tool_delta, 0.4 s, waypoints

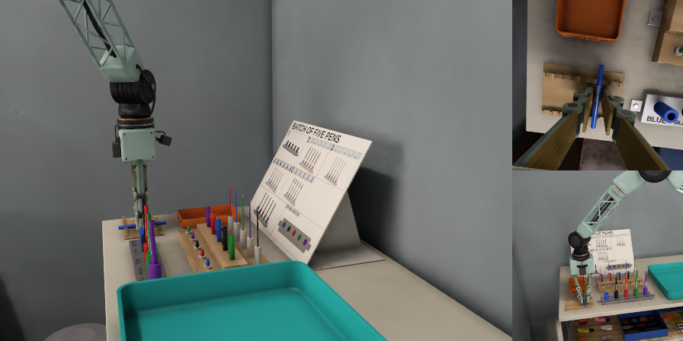R -299 389 1220, 0 100 0, 30 0 -95, 19. Camera 1223, 0 21 98, 100 1 0

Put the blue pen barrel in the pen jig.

R500500500500501500481
